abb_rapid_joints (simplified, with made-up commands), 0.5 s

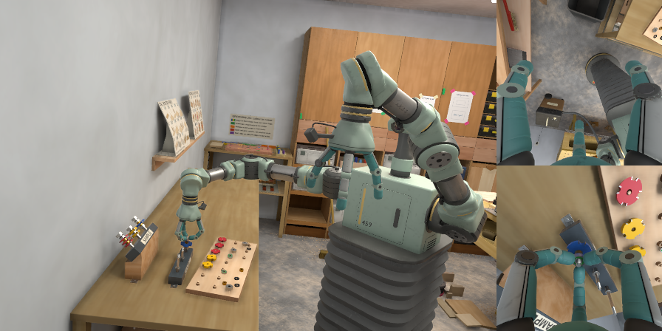R joints 79 81 -86 79 -121 98 73, 407 -614 82, 0 0 -100, 27 96 0, 15, tips 0 -16 131, 13 8 131, -13 8 131. L joints 132 0 -128 25 -102 151 -131, 562 113 504, 0 0 -100, 0 -100 0, 142, tips 0 82 147, 71 -41 147, -71 -41 147. Torso joints 411. Base. Camera 1254 514 711, -69 -69 -22, -72 69 10
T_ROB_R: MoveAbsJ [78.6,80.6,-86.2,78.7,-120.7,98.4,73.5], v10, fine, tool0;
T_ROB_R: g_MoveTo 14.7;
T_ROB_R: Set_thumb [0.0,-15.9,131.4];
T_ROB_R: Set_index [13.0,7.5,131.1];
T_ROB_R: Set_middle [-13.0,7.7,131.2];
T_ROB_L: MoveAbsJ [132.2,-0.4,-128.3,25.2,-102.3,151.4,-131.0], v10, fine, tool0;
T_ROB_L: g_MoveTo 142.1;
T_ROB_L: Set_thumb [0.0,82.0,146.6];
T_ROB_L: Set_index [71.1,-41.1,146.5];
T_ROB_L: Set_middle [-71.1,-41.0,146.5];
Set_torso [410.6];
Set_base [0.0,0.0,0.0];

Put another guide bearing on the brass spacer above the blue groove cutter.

T_ROB_R: MoveAbsJ [77.5,80.4,-86.3,78.3,-119.9,96.9,74.0], v20, fine, tool0;
T_ROB_R: g_MoveTo 0.3;
T_ROB_R: Set_thumb [0.0,-7.9,126.1];
T_ROB_R: Set_index [3.9,-0.2,123.9];
T_ROB_R: Set_middle [-2.5,1.2,123.2];
T_ROB_L: MoveAbsJ [132.2,-0.5,-128.4,25.0,-102.3,151.5,-131.2], v10, fine, tool0;
Set_base [-0.1,-0.1,0.0];
